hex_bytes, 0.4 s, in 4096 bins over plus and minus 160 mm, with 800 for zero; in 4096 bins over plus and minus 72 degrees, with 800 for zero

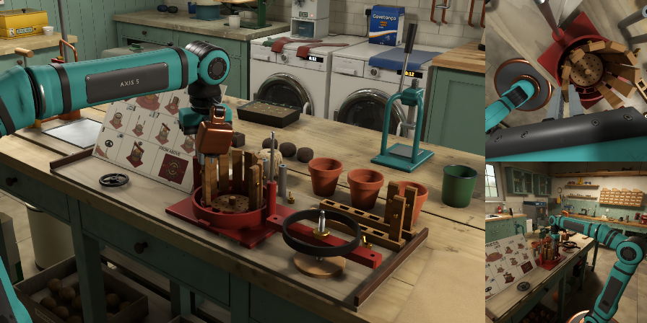R -83 487 1165, -2 100 6, 93 0 36, 11. Camera 660, 0 39 92, 100 0 0

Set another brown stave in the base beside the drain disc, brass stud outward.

7FA7FD8628017FF812FFF
